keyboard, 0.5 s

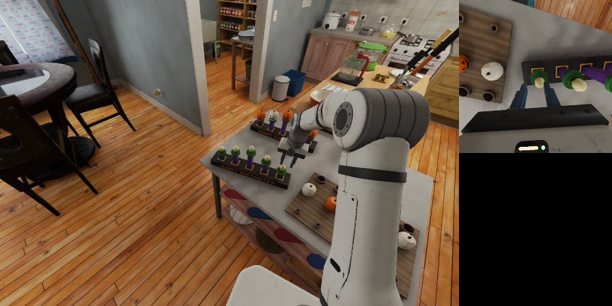R 259 603 541, -3 100 1, -92 -3 40, 34. Base. Camera 745, 0 71 71, 100 0 0

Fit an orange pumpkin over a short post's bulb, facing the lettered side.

> d93 r4 s70 q4 l1 z35
